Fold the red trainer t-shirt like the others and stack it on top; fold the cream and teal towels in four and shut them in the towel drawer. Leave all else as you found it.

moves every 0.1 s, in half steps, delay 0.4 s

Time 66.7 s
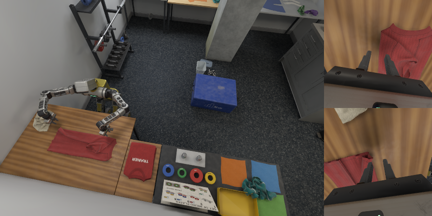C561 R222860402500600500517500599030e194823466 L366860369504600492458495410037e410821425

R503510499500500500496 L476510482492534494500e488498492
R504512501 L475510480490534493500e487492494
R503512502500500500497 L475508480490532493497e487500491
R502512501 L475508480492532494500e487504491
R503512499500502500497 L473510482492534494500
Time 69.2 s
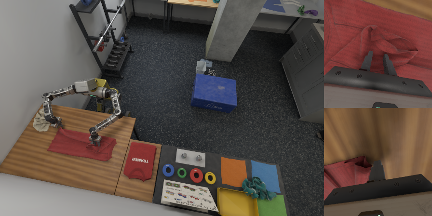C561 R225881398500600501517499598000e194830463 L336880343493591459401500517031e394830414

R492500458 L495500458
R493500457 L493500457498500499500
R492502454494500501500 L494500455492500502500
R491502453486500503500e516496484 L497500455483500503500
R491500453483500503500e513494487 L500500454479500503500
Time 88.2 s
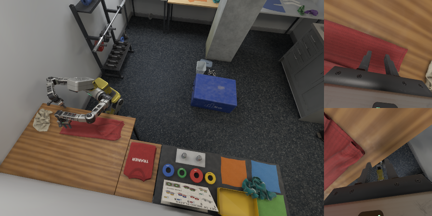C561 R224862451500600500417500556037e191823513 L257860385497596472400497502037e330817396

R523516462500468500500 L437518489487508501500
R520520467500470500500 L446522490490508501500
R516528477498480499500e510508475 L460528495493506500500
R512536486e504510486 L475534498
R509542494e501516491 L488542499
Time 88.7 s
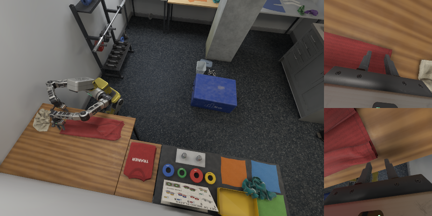C561 R232866439500600501403500525037e195824497 L237865382494592460401498511037e311820405

R507540497e499514497 L493542500
R503524499e499512497 L497526501
Re499502502
R500500500
hold
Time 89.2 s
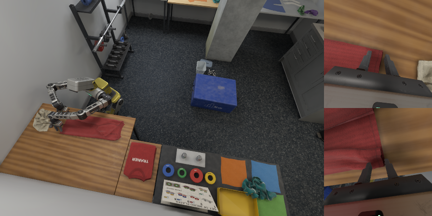C561 R236875434500600500401500513037e196828494 L229874381493590457401499514037e305826408

R500502500 L501502498
R503508502 L506508499
R508514506501500503500 L511516498502500501500
R509518504 L511520498
R511518502 L511518498
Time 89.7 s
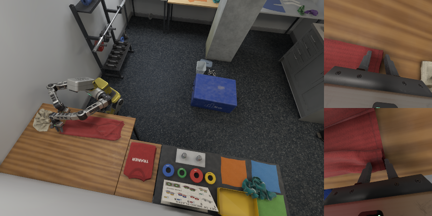C561 R236877434501600500401501514037e196828494 L228876381493590457401499514037e305826407

R506512502500500500497 L506510499
hold
L500500500
hold
hold
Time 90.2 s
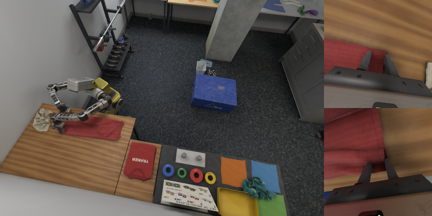C561 R238881435499600500401499513037e196830493 L231880381492590457401498514037e307828405

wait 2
R500504500 L500502500
R500506500
R499508502 L499504497
R499506502 L499502497500500500497
R500506500
R500506500 L500502500
R500506500
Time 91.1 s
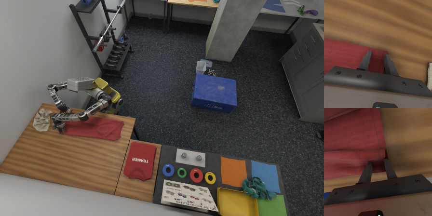C561 R238882435499600500401499514034e196830493 L231881381492590457401498514037e307828405

L500504500
hold
R500504500 L499504497500500500503
hold
R500506500500500500497 L501502498500500500497
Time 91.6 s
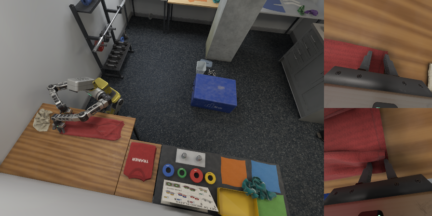C561 R238884435499600500401499514034e196831493 L231881380492590457401498514034e307828405

R503506499 L501502498
R503504499500500500496 L501504498500498500496
R503506499 L503504499
R503506499500500500496 L503504499500500500497
L502502497
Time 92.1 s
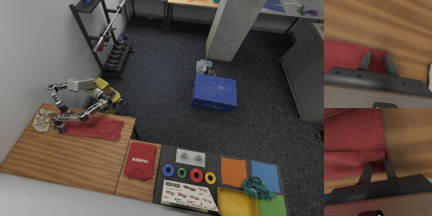C561 R238884435499600500401499514032e196831493 L231882380492590457401498514033e308828405

R503506499501500498496 L502504497500500500496
R504506501 L504504498
R504504501500500500496 L504504498501500498497
hold
R503506499502500501496 L503504499500500500496
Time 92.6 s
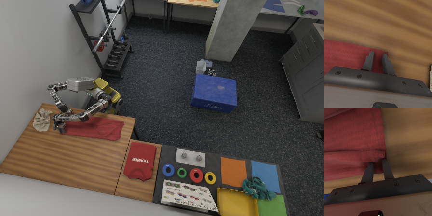C561 R239884435499600500401499514022e196831493 L232882380492590457401498514021e308829404

R503506499
R503506499500500500496 L504504498500500500496
R504506501
R503506499500500500497 L502506497501500498497
R503506499
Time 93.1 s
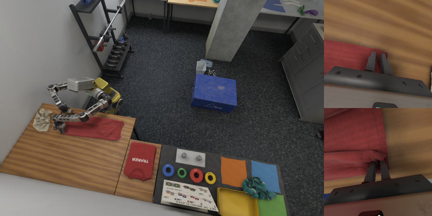C561 R239884435499600500401499514014e196831492 L232883379492590457401498514015e309829404

R503506499501500498497 L503506499500500500497
hold
R503506499 L503506499
R504506501 L504506498
hold
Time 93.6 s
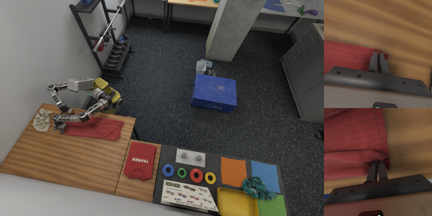C561 R240884434499600499401499514003e196831492 L233883379492590457401498514002e309829403

hold
hold
L501508498
hold
hold
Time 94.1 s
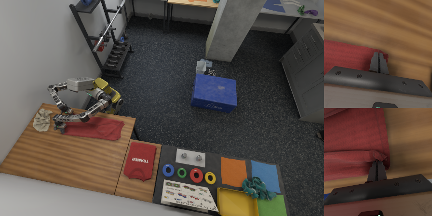C561 R241884434500600499401500514003e196831491 L233883379492590457401497514002e310828403

hold
R503490499 L501494498
R503476499 L501480498
R500468500502498501500 L501470498501500498500
R500464500 L500466500
R500464500 L498466499
R497464501 L497466501498502499500
R494462501497500498500 L493462500497502498500
R492460502495500497500 L490462501497500498500
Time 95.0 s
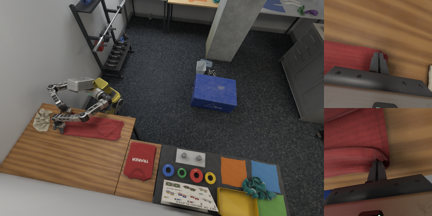C561 R241878434499600500401499513003e197828491 L234877379493590457401498514002e310826403

R491460503494500498500 L489460502497500498500
R489460502494500498500 L489458502497500498500
R487458501494500498500 L488458504497500498500
R487458501494500498500 L486458503495500497500
R489458502494500498500 L487458501495500497500
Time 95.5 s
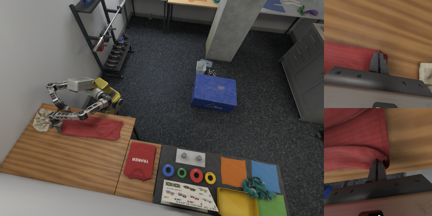C561 R239867435501600497401501513003e197824494 L232867379494589456401500514002e307821407

R489458502494500498500 L487458501497500498500
R489460502494500498500e498480518 L487458501497500498500
R487460501494500498500 L487460501495500497500
R487458501492500497500 L487458501
R489460502494500498500 L487462501496500499500
